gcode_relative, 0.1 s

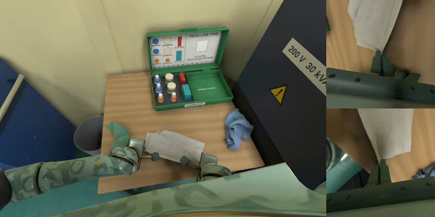R 219 -193 33, 37 -14 -92, 82 -41 39, 2. L 331 34 29, 41 -23 -88, -80 38 -47, 2. Base. Head -11 56. Camera 111 -14 660, 55 -11 -83, -20 -98 0

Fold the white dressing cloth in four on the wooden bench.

T1 G91 G1 X-2.1 Y1.5 Z-2.3 A0.2 B0.3 C0.0 S4.6
T2 G91 G1 X-2.5 Y1.2 Z-2.3 A0.0 B0.0 C0.0 S0.0
